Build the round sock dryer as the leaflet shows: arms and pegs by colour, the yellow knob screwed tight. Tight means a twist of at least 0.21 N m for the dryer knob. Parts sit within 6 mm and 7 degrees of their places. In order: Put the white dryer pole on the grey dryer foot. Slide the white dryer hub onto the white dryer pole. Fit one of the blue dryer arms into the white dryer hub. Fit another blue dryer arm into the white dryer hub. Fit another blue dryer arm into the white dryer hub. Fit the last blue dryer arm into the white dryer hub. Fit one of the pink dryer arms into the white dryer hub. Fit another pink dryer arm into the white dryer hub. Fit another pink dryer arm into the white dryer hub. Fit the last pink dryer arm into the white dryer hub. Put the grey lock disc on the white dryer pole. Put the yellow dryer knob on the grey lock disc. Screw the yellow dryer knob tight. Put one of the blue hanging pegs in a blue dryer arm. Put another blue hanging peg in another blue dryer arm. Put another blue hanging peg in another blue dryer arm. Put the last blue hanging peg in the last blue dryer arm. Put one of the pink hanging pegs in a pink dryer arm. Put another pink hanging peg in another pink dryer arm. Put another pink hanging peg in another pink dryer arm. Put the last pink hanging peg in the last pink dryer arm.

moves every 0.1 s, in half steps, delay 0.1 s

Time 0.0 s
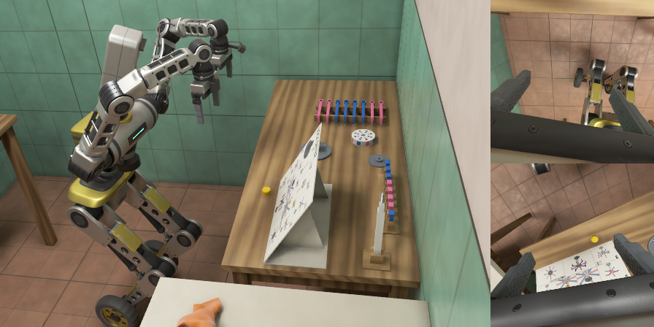C536 R455706613500600500538500592110e391671586 L463720696500600500462500408110e411680743

hold
R500496500 L500496500
R500486500e500486500 L500486500e500486500
R500472500e500468500 L500470500e500470500
R500458500e500458500 L500458500e500458500
R500448500e502458502 L500450500e500454498
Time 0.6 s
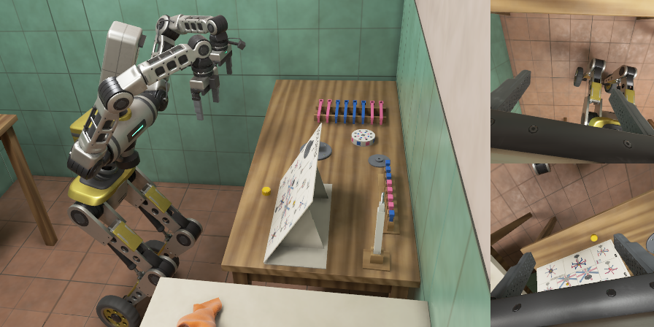C536 R455698613500600500538500592110e391666586 L463713696500600500462500408110e410675743

R500446500e504460504 L500448500e500454496
R500458500e502460502 L500456500e500458498
R500464500e500460500 L500462500e500460500
R500462500e500460500 L500462500e500460500
R500460500e500460500 L500462500e500460500
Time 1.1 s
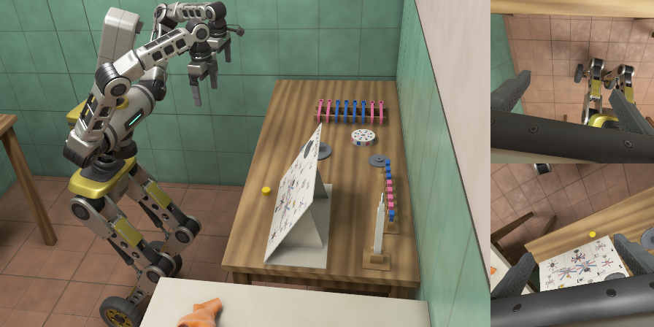C536 R455687613500600500538500592110e392655586 L463702696500600500462500408110e410663743

R500460500e500460500 L500460500e500460500
R500460500e500460500 L500460500e500460500
R500460500e500460500 L500460500e500460500
R500460500e500460500 L500460500e500460502
R500466500e498458498 L500466500e502462504
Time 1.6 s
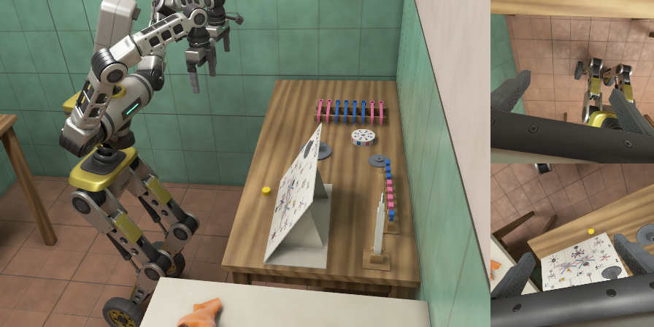C536 R455676613500600500538500592110e392644586 L463691696500600500462500408110e410652743

R500480500e498464494 L500480500e502470506
hold
hold
hold
hold
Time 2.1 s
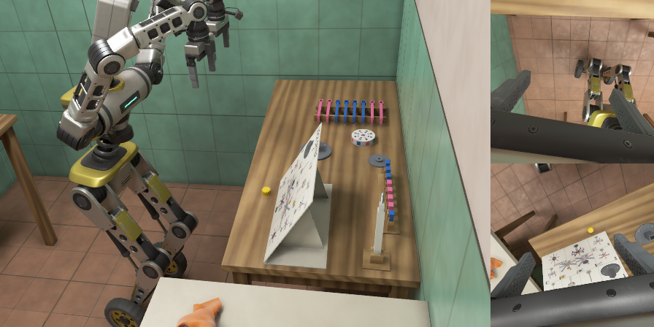C536 R455674613500600500538500592110e391639585 L463688696500600500462500408110e411649743

hold
B501500502
B503500508
B507500519
B512500530
R502500502 L500500502 B517501541
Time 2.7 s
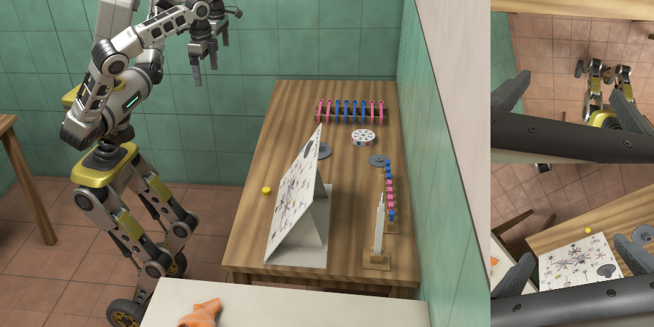C536 R460674618500600500532500595110e397639586 L463688702500600500468500405110e408649745

B521501550
B524501559
B526501566
B528502571
R501500502 L499500502 B530502575
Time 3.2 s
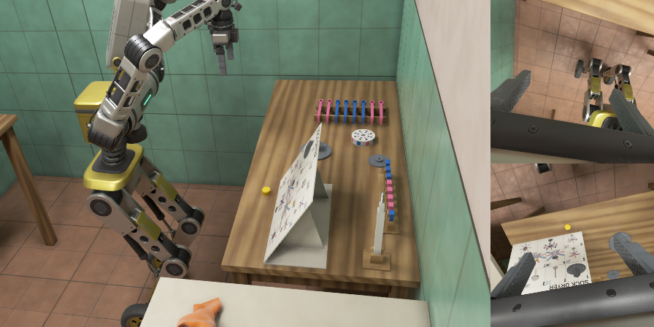C536 R476674636500600500511500599110e423639593 L461688719500600500489500401110e397649750

B531503578
B531503579
B531502578
B530502575
B528502571
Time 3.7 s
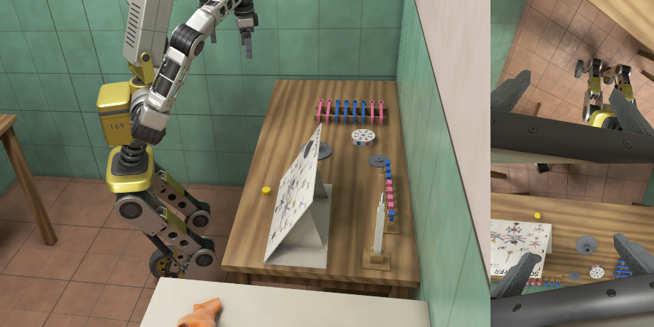C536 R491674667500600500482500598110e452639609 L452688741500600500518500402110e382649752

B526502566
B523501559
B520501550
B516500540
L500500500 B512500530
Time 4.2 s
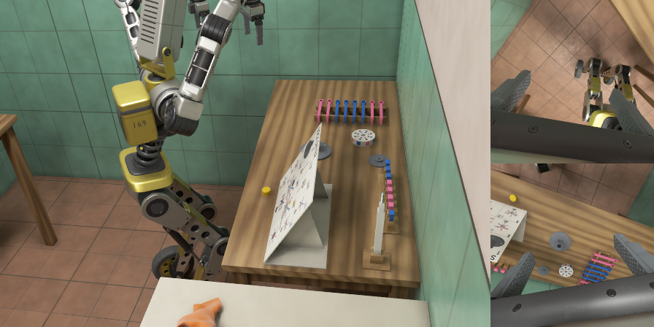C536 R495674690500600500462500592110e470639626 L442688755500600500538500408110e371649751

R500500497 L501500499 B508500520
hold
R500498497 L502498499 B504500495
B510500481
B518500468
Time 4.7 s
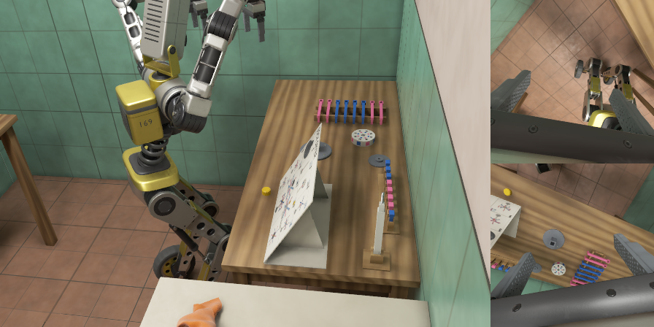C536 R497673692500600500460500592110e473639628 L444688757500600500539500408110e374649752

L507502502 B525499456
R504502499 B532498445
B537498436
B540498430
B541497427
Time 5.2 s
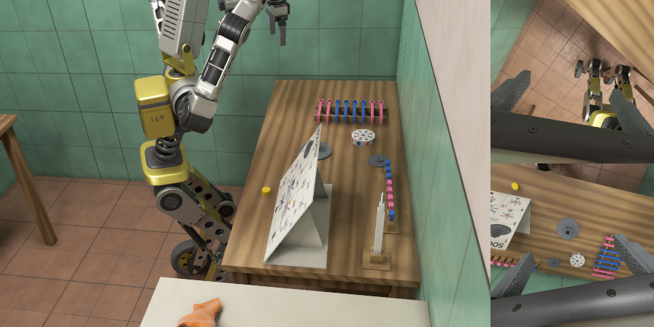C536 R522674677500600500481500598110e484639619 L483688752500600500519500402110e414648762

L501500498 B542497426
B541497428
B538497432
B534498439
B528499449
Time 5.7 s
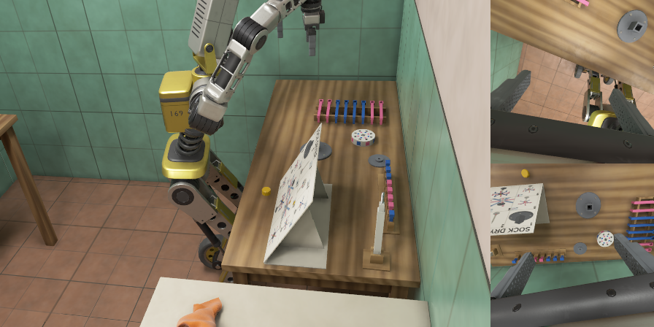C536 R546674652500600500507500600110e494639606 L528688734500600500493500400110e464648762

L497500501 B522499461
B515499473
L496500501 B507500487
R497500503 L495500503
R497498505
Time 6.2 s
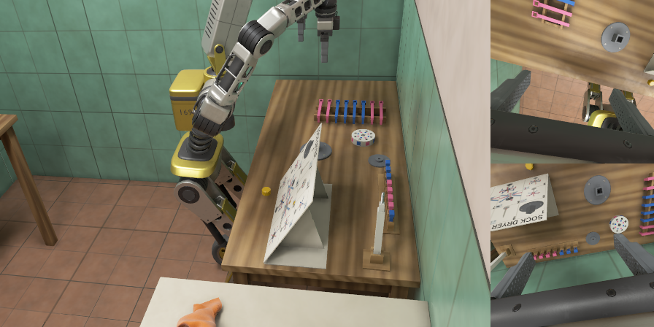C536 R553674642500600500516500599110e497639601 L541688726500600500484500401110e479648759

hold
L502500499
hold
hold
hold
E488507
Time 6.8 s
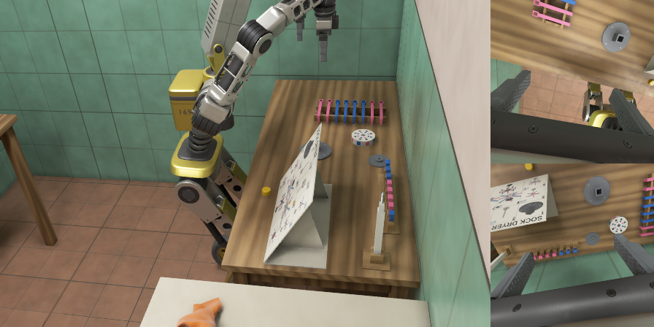C536 R552674643500600500516500599110e497639602 L541688726500600500484500401110e479649760

E461523
E429543
E405557
E401560
E418549
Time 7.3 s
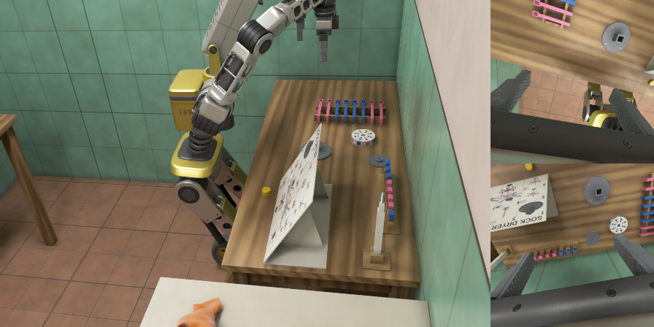C536 R552674643500600500516500599110e497639602 L541688726500600500484500401110e479649760

E450530
hold
hold
hold
hold
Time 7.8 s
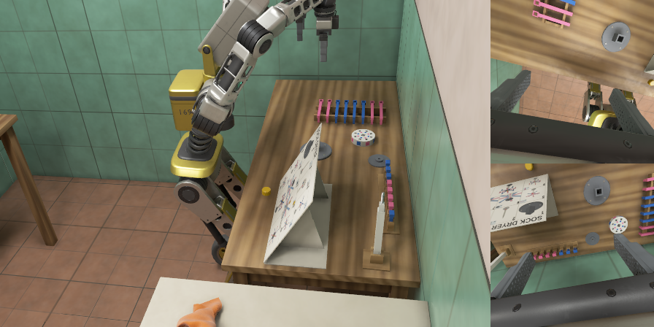C536 R552674643500600500516500599110e497639602 L541688726500600500484500401110e479649760

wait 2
R503508481500510500500 L491512519
R509518458500524500500 L480526541
R515528432500542500500e498500440 L466542565
R519536410500558500500e502506423 L457554584e446570552
R520540397501572502500e502514417 L451562594e430570542
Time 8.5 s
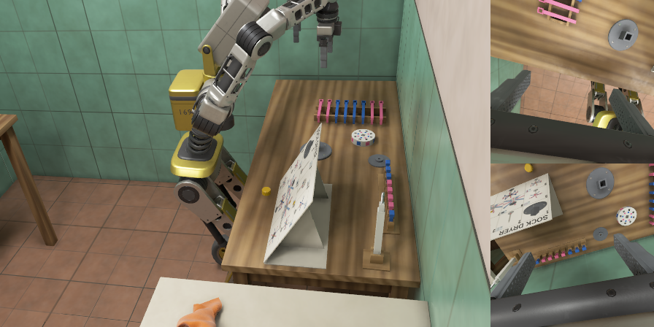C536 R555678632500600500538500592110e497639590 L536695737500600500484500401110e471660769

R521542393501580502460e503520418 L448562597e422562527
R523544392502586501460e503526418 L449562595e416534504
R523542394503588503460e503532420 L454558589e423518490
R522542397505590503472e502536425 L463542568
R523542401504592501500e496534433 L474528549
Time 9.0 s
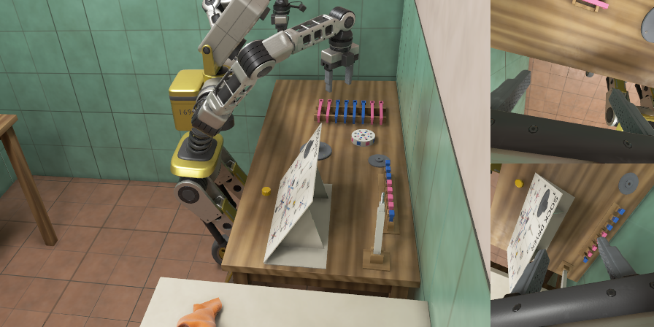C536 R561691600499600504595500531049e497647568 L522712762500600499484499401110e452671772

R523540401502592499500e494534439 L486514526
R521538401502592499500e494538441
R521540401504592499500e494544441
R523540401504592499500e495542450 L500500500
R523540401503592497500e494542456
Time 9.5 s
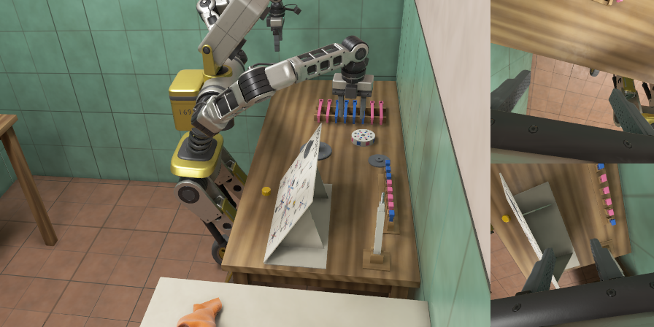C536 R566701576503600506589500455050e496658552 L521714765500600500484500401110e450671771

R524540398501592498500e498544461
R525542394501590498500e500540469
R525544392501588496500e503540472
R522546390499584498500
R522546390499578498500
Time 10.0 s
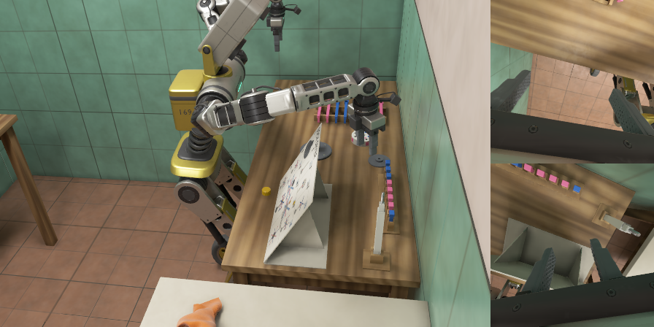C536 R573712547510599503525500403050e496669544 L521714766500600500484500401110e450671771

R522544399499568498500e526538497
R519544410498556501500e530542504
R513540434498534501500
R510528460498514499500
R505514482
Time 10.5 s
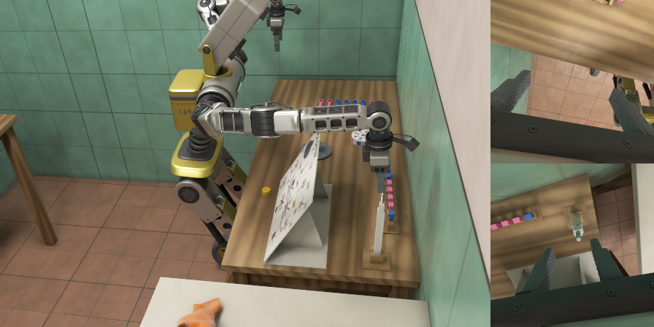C536 R577724524510600498475500403050e503678545 L521714765500600500484500401110e450671771

hold
R501500502500498500500
hold
R501502502500498500500
R501518504500492500500
R502540506500486500500
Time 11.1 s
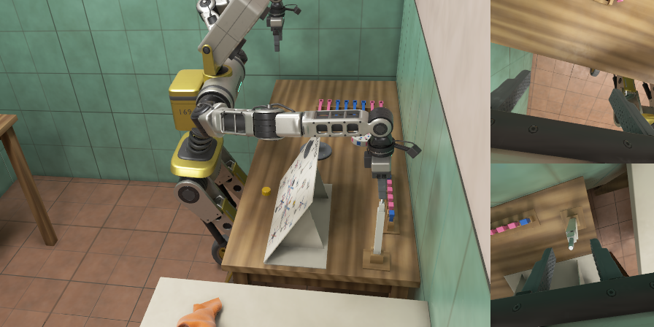C536 R578725523510599497476500403050e503679544 L521714766500600500484500401110e450671771

R501562504500490500500
R501574502
R500576500
R499568498
R500540500
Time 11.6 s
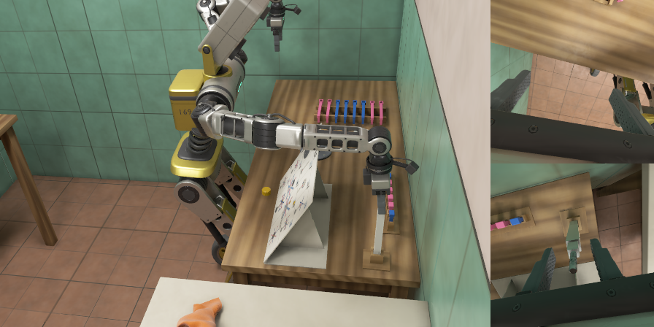C536 R578743524510599498482500402050e502686541 L521714766500600500484500401110e450671771

R500512500500500500460
R500500500500500500460
R500500500500500500460
R500500500500500500481
hold
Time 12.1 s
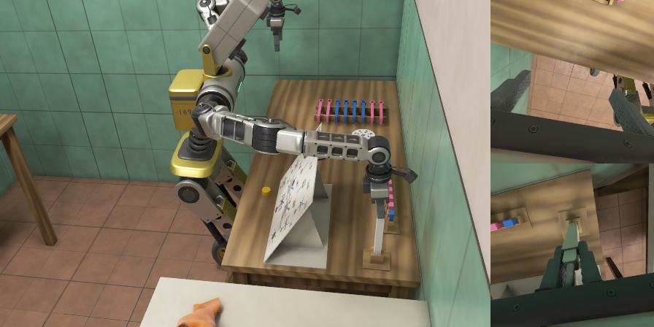C536 R578747524510599498482500402019e502687541 L521714766500600500484500401110e450671771

hold
R500478500
R500452500
R501428502
R500414506
R497398519
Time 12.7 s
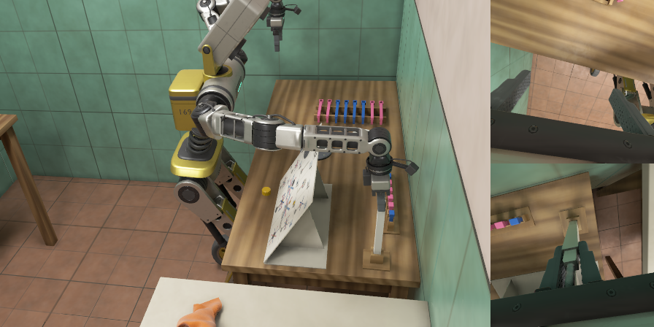C536 R578735524510599498482500402019e502681543 L521714766500600500484500401110e450671771

R495388535e496448522
R492388554e492442523
R488396570
R483406583
R481416592
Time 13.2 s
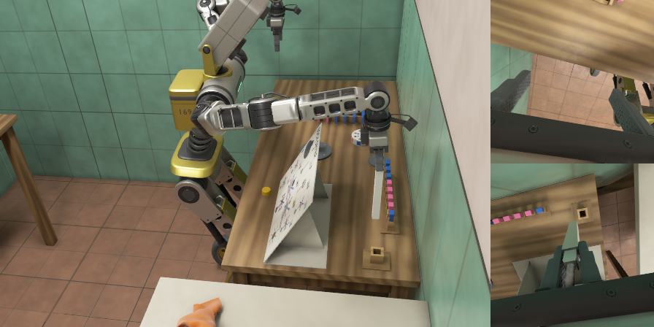C536 R575707537510599498482500402019e500667548 L521714766500600500484500401110e450671771

R482424600
R481432607
R480438611
R481444613502500499500e496460538
R479450615
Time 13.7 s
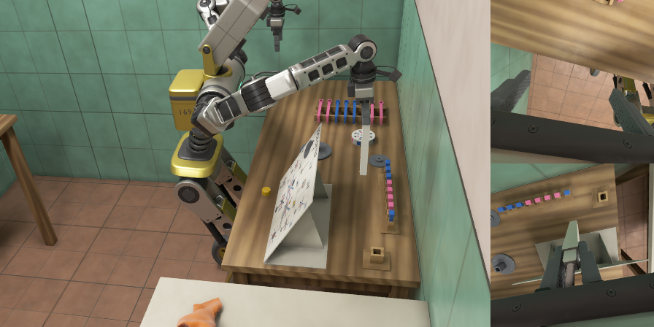C536 R570687566510599498482500402019e498656556 L521714765500600500484500401110e450671771

R478456616
R478462618
R479470620
R478476624
R478484624e509474564
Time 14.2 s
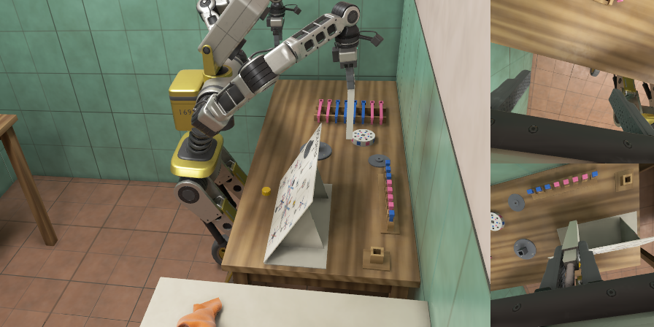C536 R564677598511599498482500402019e500648569 L521714766500600500484500401110e450671771

R478492624e508476566
R478500624
R478508624
R477514622
R477524622
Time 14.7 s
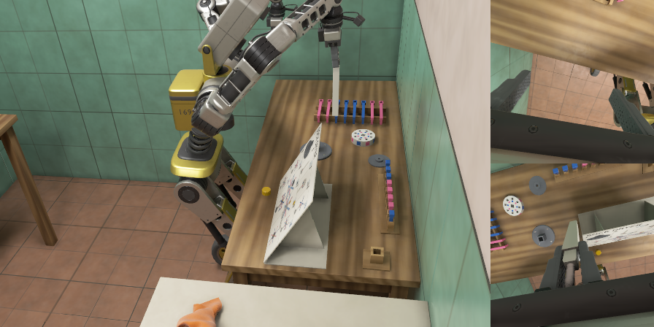C536 R558677635510599498482500402019e503644588 L521714766500600500484500401110e450671771

R479536620
R480552611
R481566605e510512566
R481582592
R486594578
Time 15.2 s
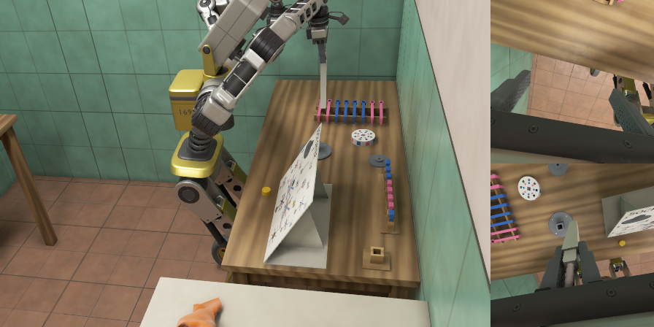C536 R553691662510599498482500402019e506647607 L521714766500600500484500401110e450671771

R490608561
R494614545500502500500
R495612528
R496602518
R496582509
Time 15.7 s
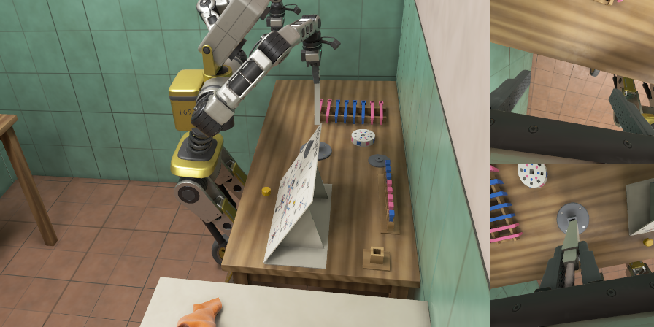C536 R550723676510599498481500402019e512656614 L521714766500600500484500401110e450671771

R499560502
R500532500
hold
hold
hold
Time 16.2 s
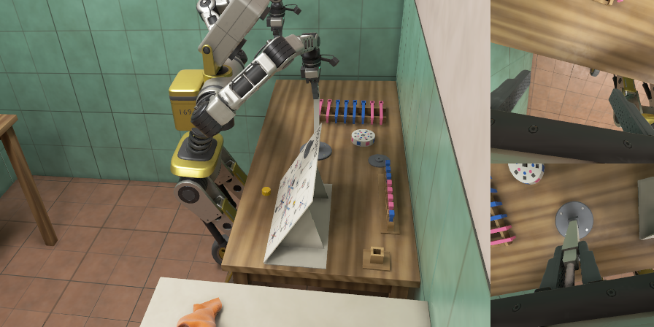C536 R550731676510599498481500402019e514658614 L521714766500600500484500401110e450671771

hold
R500504500502500501500
R500512500
R500516500501498502500
R500518500
R500528500e502506506
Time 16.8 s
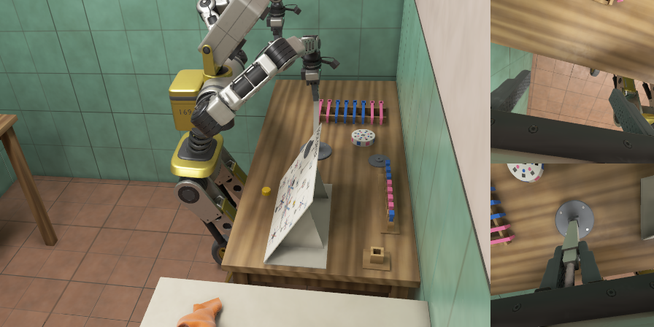C536 R550734676509600499482500402019e515660614 L521714766500600500484500401110e450671771

R500540500502500499500
R500546500e515520500
R500544500e520528497
R501532502e516524498
R501518502
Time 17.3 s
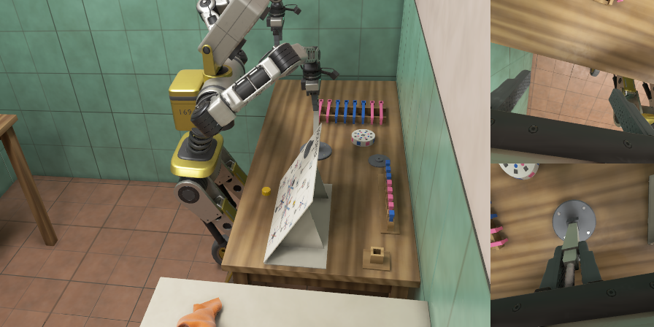C536 R550745676509600499482501402019e518665615 L521714766500600500484500401110e450671771

R501508502
hold
hold
R500502500502500499527
hold
hold
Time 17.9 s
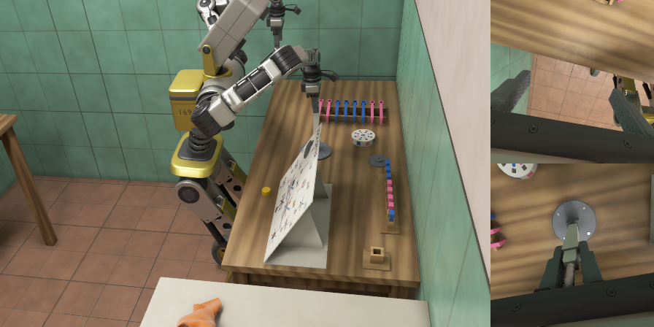C536 R550746676509600499481501402047e519665615 L521714766500600500484500401110e450671771

R500500500500500500500
R500500500
hold
hold
hold
